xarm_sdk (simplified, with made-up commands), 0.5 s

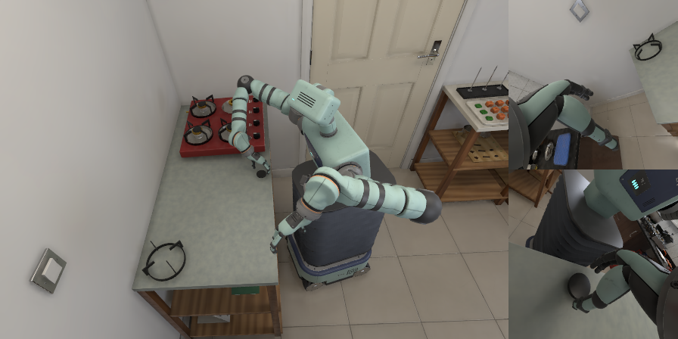R 340 -160 40, 0 0 -100, -71 70 0, 62, tips 13 2 104, 20 77 105, 6 77 105. L 399 428 385, 0 0 -100, -97 -26 0, 81, tips 13 10 103, 18 -89 104, 3 -90 105. Base. Camera 530 816 1118, -11 -67 -73, -96 26 -9
right.set_servo_cartesian([340.5, -159.6, 40.5, -179.9, 0.0, -134.8])
right.set_gripper_position(657)
right.move_thumb(12.9, 1.8, 104.2)
right.move_index(19.8, 76.7, 105.1)
right.move_middle(5.5, 76.7, 105.3)
left.set_servo_cartesian([399.5, 427.5, 384.7, -179.9, 0.1, -75.2])
left.set_gripper_position(850)
left.move_thumb(12.7, 10.3, 103.3)
left.move_index(17.8, -89.0, 104.3)
left.move_middle(3.5, -89.5, 105.2)
base.move(0.0, 0.0, 0.0)

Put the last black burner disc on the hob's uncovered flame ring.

right.set_servo_cartesian([341.2, -158.8, 14.3, -179.8, 0.0, -134.9])
right.set_gripper_position(510)
right.move_thumb(13.0, 9.6, 104.2)
right.move_index(19.8, 68.5, 105.1)
right.move_middle(5.5, 70.2, 105.3)
left.set_servo_cartesian([399.7, 427.6, 384.5, -179.9, 0.2, -75.2])
base.move(0.1, 0.0, 0.0)
